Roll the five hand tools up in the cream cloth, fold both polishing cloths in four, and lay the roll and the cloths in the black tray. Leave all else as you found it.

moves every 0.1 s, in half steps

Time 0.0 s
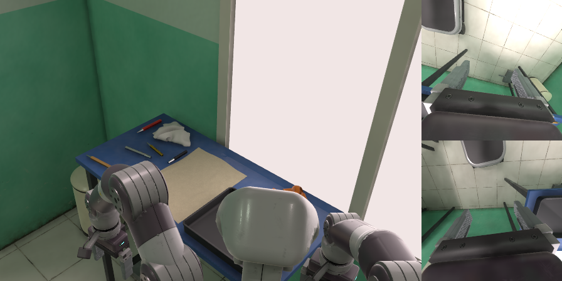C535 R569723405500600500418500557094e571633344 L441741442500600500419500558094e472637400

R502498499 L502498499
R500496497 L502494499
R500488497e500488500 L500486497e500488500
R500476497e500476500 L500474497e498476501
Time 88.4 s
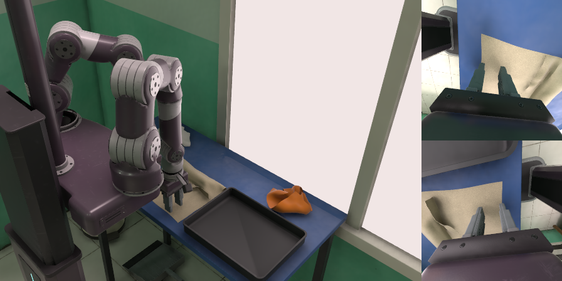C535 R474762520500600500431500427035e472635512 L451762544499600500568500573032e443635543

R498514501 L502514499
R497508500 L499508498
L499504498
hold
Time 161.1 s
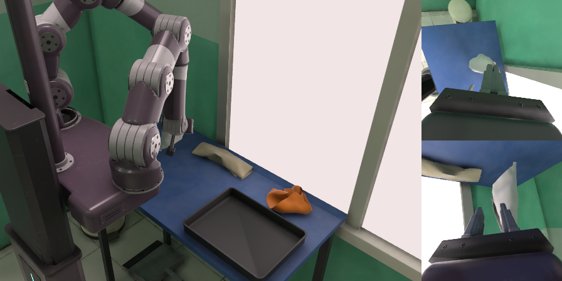C535 R479718574505560579400500506038e477614531 L470680597497589546590482541002e419591546

R496494508500512500500 L507502499501472494500
R498494507500512500500 L506502501501474494500
R499496506502508499500 L504500499501482494500
R500498503502506499500 L503500498500488497500
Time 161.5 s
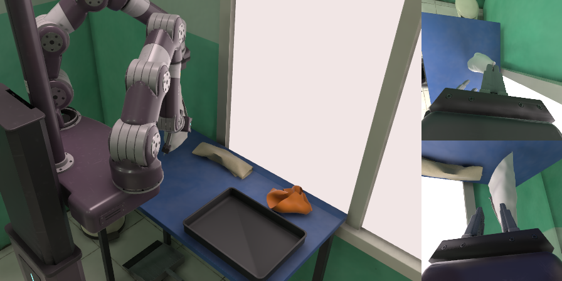C535 R479717576512560579401500515037e472614532 L472681597492589545579478557002e422593547

R497498500 L500500497
hold
R499498498
L499498498
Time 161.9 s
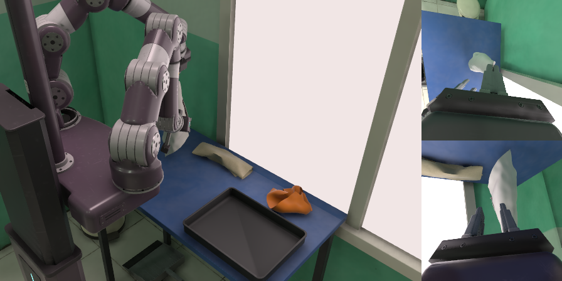C535 R478717577513560579401500516037e471614532 L472681597491589545578478558002e423593548

hold
hold
hold
hold
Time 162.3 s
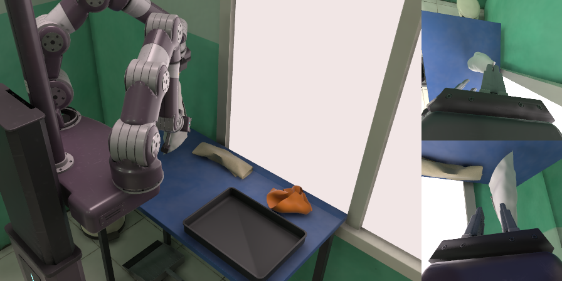C535 R479717577513560579401500516037e471614532 L472681598491589545578478558002e423593548

hold
hold
hold
hold
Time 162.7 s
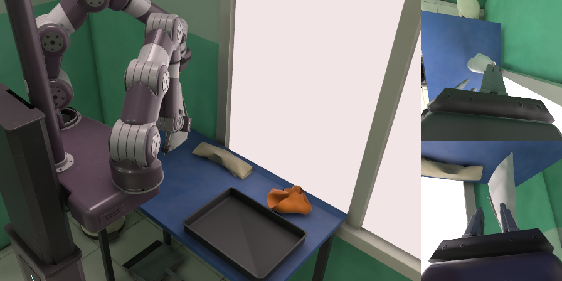C535 R478717577513560579401500516037e471614532 L472681597491589545578478558002e423593548

hold
hold
hold
hold
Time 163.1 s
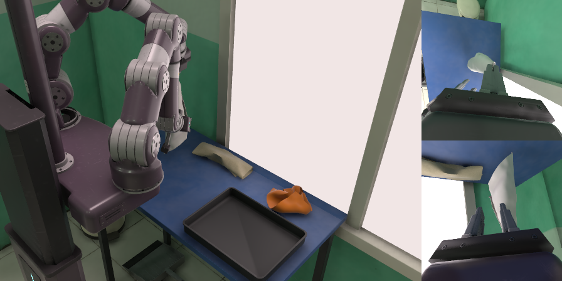C535 R478717577513560579401500516037e471614532 L472681597491589545578478558002e423593548

hold
hold
hold
hold
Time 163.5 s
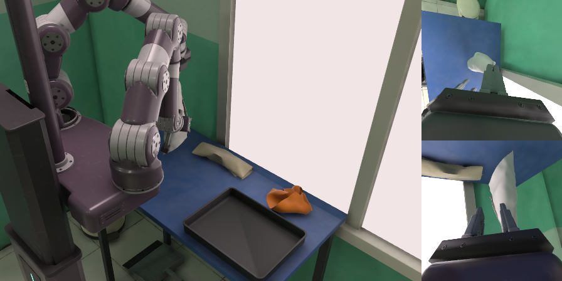C535 R478717577513560579401500516037e471614532 L472681597491589545578478558002e423593548

hold
hold
hold
hold
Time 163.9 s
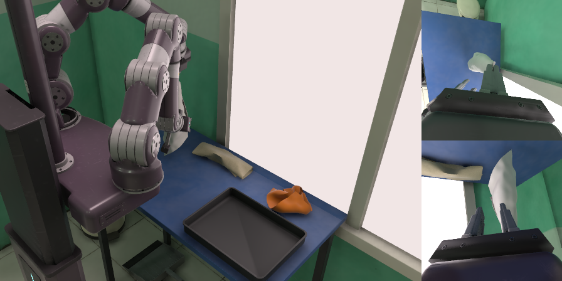C535 R478717577513560579401500516037e471614532 L472681597491589545578478558002e423593548

hold
hold
hold
hold
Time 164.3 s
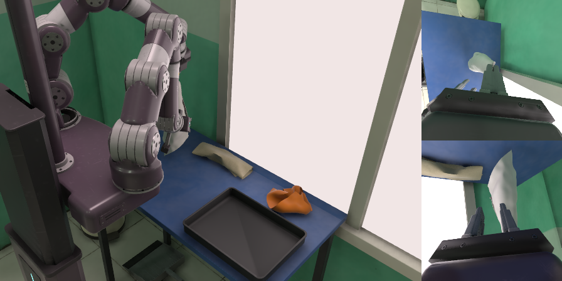C535 R478717577513560579401500516037e471614532 L472681597491589545578478558002e423593548

hold
hold
hold
hold
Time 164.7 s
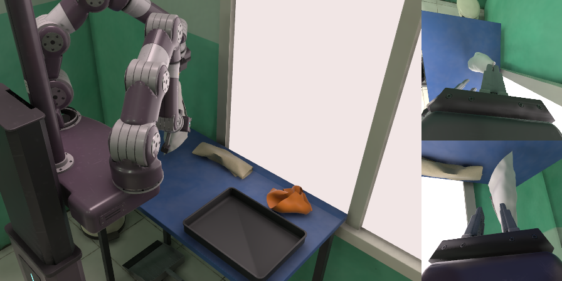C535 R478717577513560579401500516037e471614532 L472681597491589545578478558002e423593548

hold
hold
hold
hold
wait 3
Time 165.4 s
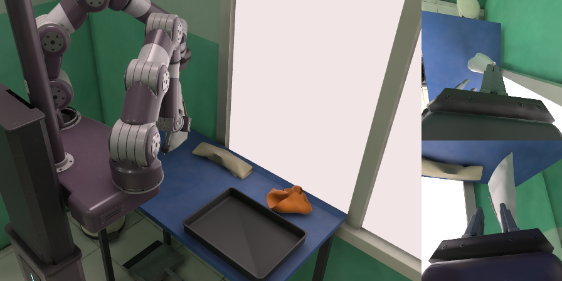C535 R478717577513560579401500516037e471614532 L472681597491589545578478558002e423593548

R501502502
R502506506
R504514515
R506520521
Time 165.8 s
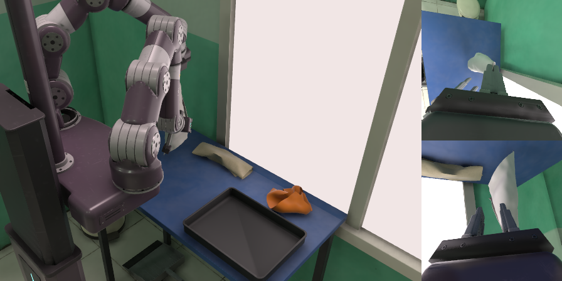C535 R479719579513560579401500516037e472616533 L472681597491589545578478558002e423593548

R506522523498500501500
R504520522
R504516515
R502508509
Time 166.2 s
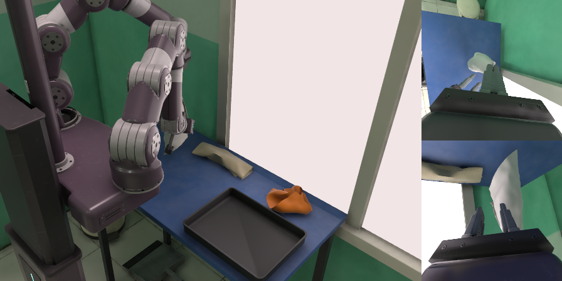C535 R481724584512561579401500516037e473620536 L472681598491589545578478558002e423593548

R500502503
hold
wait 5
R502498499502498499500
R503498500505496496500
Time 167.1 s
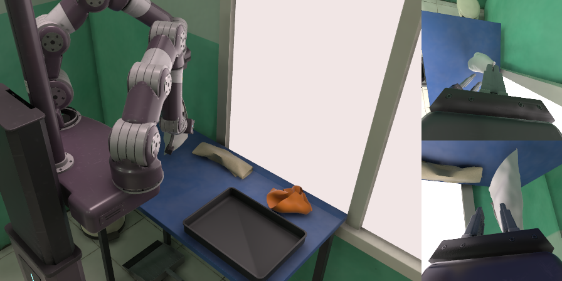C535 R481724584512560579401500515037e473621536 L472681598491589545578478558002e423593548

R505498503508492494500
R508498504511488494497
R510498503514486492500
R510496503515484490500
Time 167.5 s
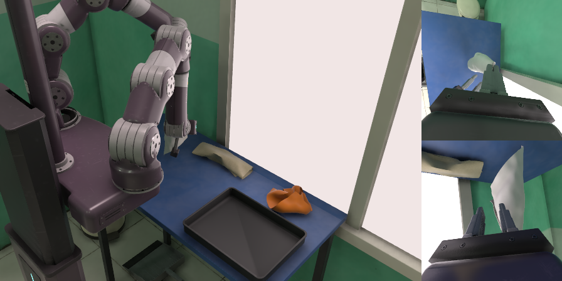C535 R482724585509554584400504507034e478624537 L472681598491589545578478558002e423593548

R510498503513484490500
R508498504513484490500
R508496504514484492500
R510498503514484492497
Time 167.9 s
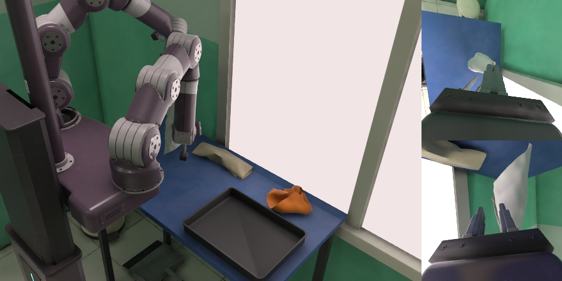C535 R485724587502545589401511496034e485629536 L472681597491589545578478558002e423593548

R510498503513484490500
R507498502511486491500
R505496503511490494500
R503498500508494497500
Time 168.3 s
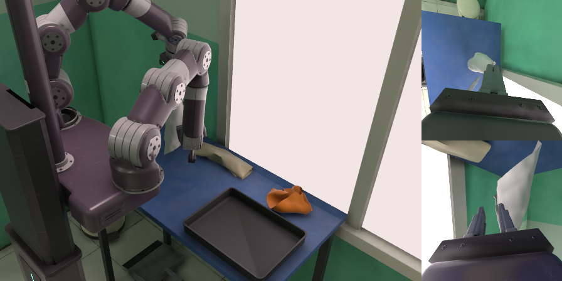C535 R487723588495537593402518487031e490634535 L472681597491589545578478558002e423593548

R500498500503496498500
hold
hold
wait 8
R498498501
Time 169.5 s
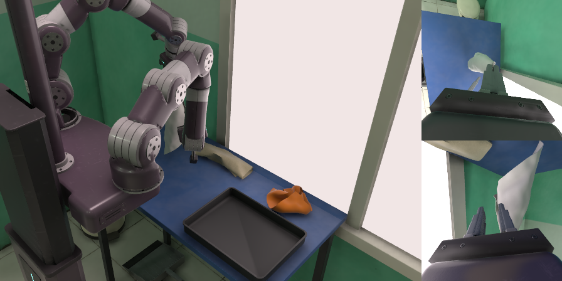C535 R487723588494536593403519486031e491634535 L472681597491589545578478558002e423593548

R498500504
R500504510
R503506513
R504506515
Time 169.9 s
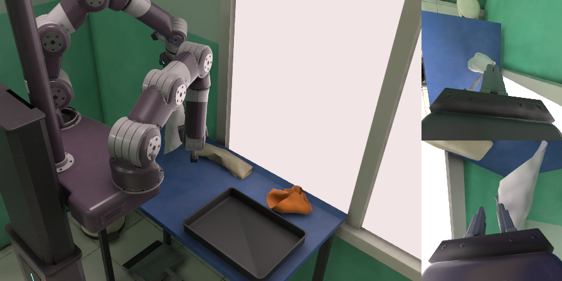C535 R487725591494536593403519486031e491635536 L472681597491589545578478558002e423593548

R502506516
R500506516
R495508514
R490508513
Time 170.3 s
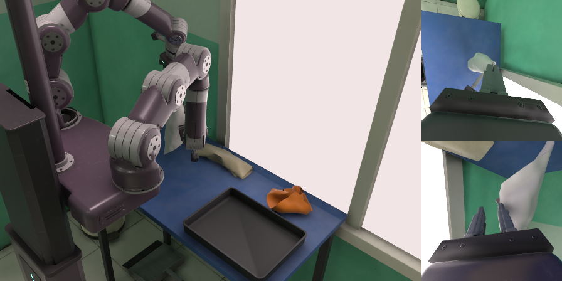C535 R487727594494536593403519486031e490637537 L472681597491589545578478558002e423593548

R487508510500500500503
R484506505
R481504502
R480502498
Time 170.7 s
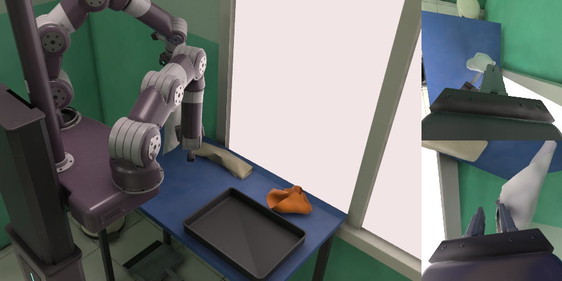C535 R484728596494536593403519486034e487639539 L472681597491589545578478558002e423593548

R480502498500500500503
R485502497
R490500497
hold
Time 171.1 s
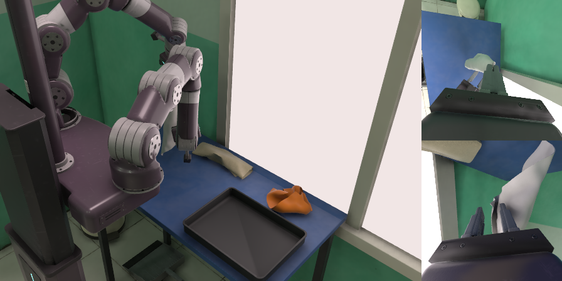C535 R481729595494536593403519486037e484640540 L472681598491589545578478558002e423593548

hold
hold
hold
hold
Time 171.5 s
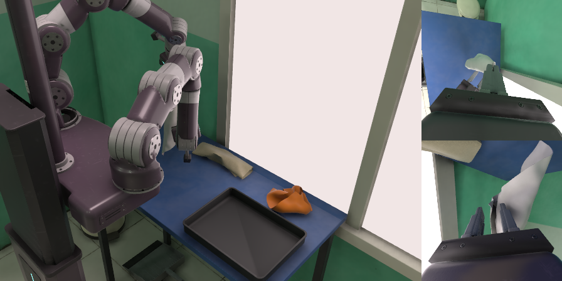C535 R481729596494536593403519486037e484640540 L472681597491589545578478558002e423593548

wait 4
R498500501
R499502506
R501502512
R501504514
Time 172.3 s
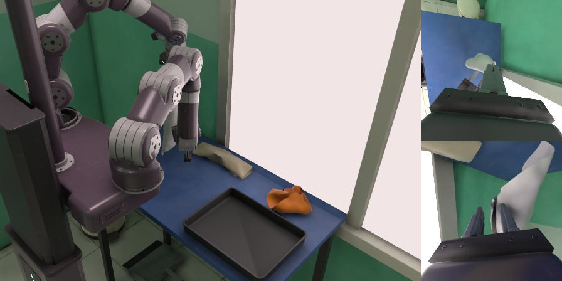C535 R481729597494536593403519486037e484640540 L472681597491589545578478558002e423593548

R502504516
R502504516
R501504512
R501500507
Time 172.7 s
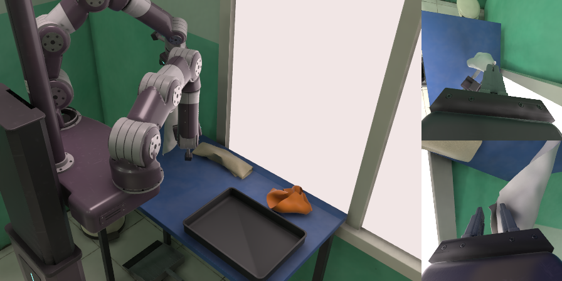C535 R482731601493536593403519486037e484642541 L472681598491589545578478558002e423593548

R500498503
hold
hold
hold
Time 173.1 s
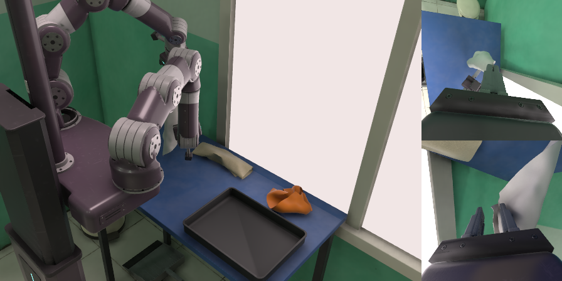C535 R482731601494536593403519486037e483642541 L472681597491589545578478558002e423593548

hold
hold
hold
hold
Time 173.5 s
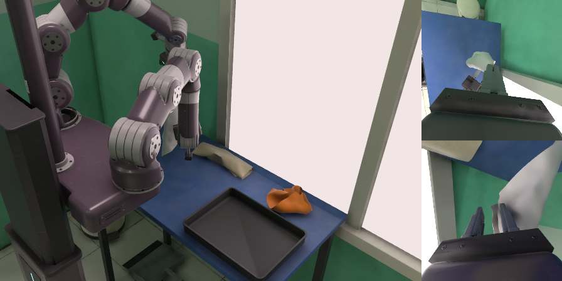C535 R482731601494536593403519486037e483642541 L472681598491589545578478558002e423593548

hold
hold
hold
hold
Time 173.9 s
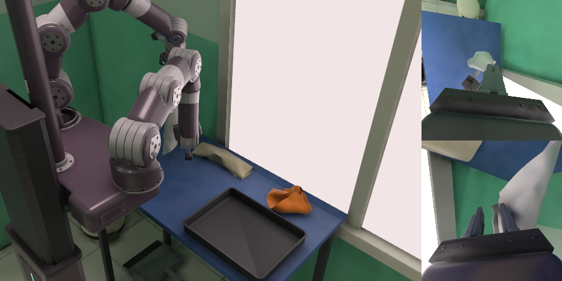C535 R482731601494536593403519486037e483642541 L472681598491589545578478558002e423593548

hold
hold
hold
hold
hold
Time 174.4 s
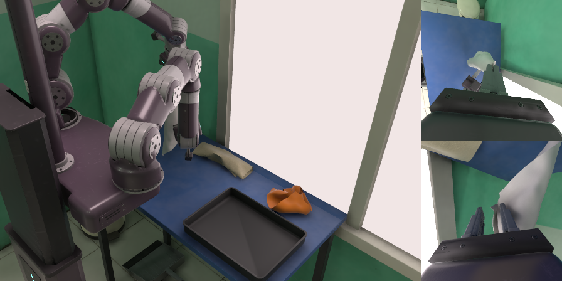C535 R482731601494536593403519486037e483642541 L472681598491589545578478558002e423593548

hold
hold
hold
hold
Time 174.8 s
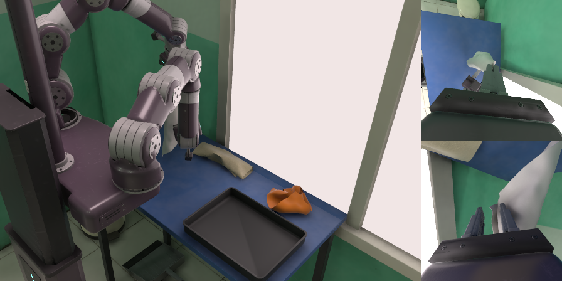C535 R482731601494536593403519486037e483642541 L472681598491589545578478558002e423593548

hold
hold
hold
hold
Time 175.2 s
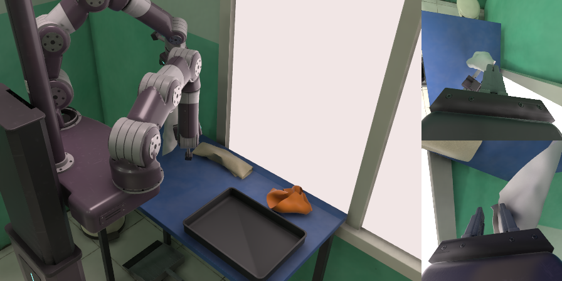C535 R482731601494536593403519486037e483642541 L472681598491589545578478558002e423593548

hold
hold
R500498497500504500500
R500498497500508500500
R499498496500514500500
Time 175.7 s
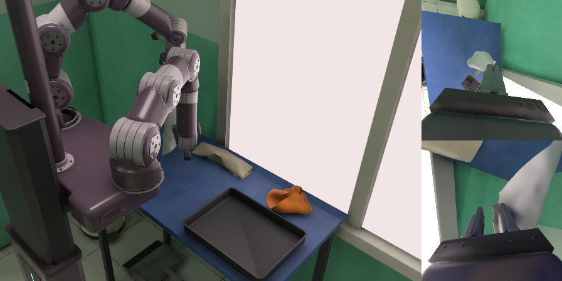C535 R482731601497536593402519490037e482642541 L472681597491589545578478558002e423593548

R499500496500520500503
R501500494500524500503
R501500494500526497500
R502500496500526497500
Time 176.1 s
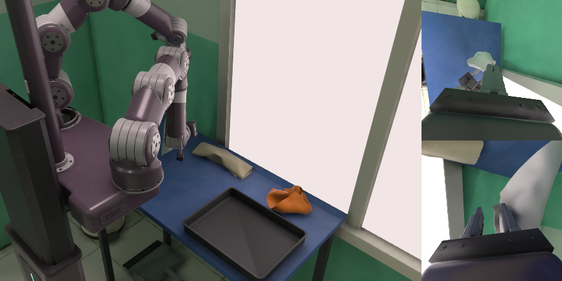C535 R482731601512536593402519505040e475642543 L472681598491589545578478558002e423593548

R502502499500526500500
R501504504500520500500
R500504510500512500500
R501504512500506500500
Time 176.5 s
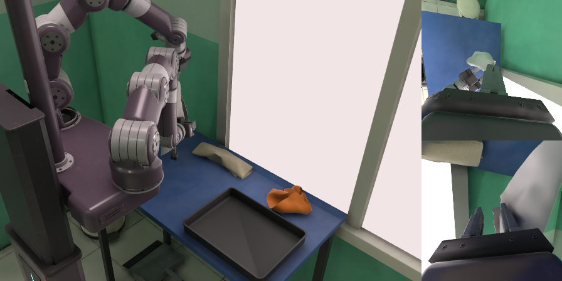C535 R483732602525536590404519519040e468643545 L472681598491589545578478558002e423593548

R501502514
R501502512
R501502504
hold
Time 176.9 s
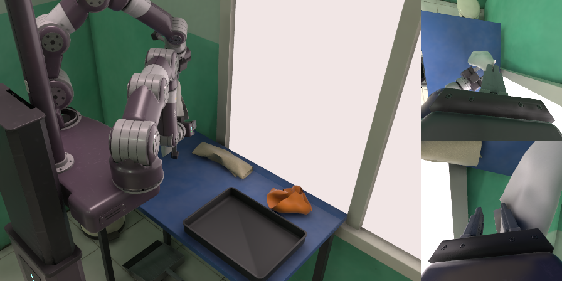C535 R483733605526536590404519520040e467644545 L472681598491589545578478558002e423593548

R500498500
hold
R499498498
hold
hold
